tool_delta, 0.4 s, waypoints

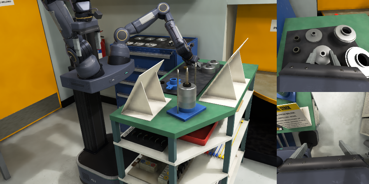R -228 236 984, 0 100 0, -54 0 -84, 110. L 388 570 1661, 55 68 49, 67 0 -75, 42. Base. Camera 1453, -3 42 91, 100 7 0

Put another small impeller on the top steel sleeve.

R500501500 L500500500500500500461 B500500500
